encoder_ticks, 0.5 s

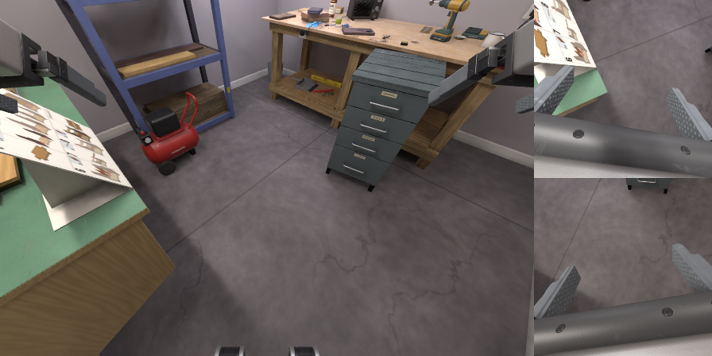R joints 68 71 -28 134 -103 108 59, 390 -312 319, 61 -10 -79, -17 -99 0, 110. L joints 138 79 -106 134 -96 90 63, 390 312 319, 61 11 -79, 17 -99 0, 110. Torso joints 468. Base. Head 0 49. Camera 117 0 459, 66 0 -75, 0 -100 0
2820,2854,1726,3569,871,3280,2718,110,3621,2951,844,3574,954,3069,2759,110,468,0,0,2048,2048,2603

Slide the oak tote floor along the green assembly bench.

2820,2851,1724,3567,869,3281,2717,110,3619,2950,843,3572,953,3067,2758,110,468,109,3,2083,2048,2603
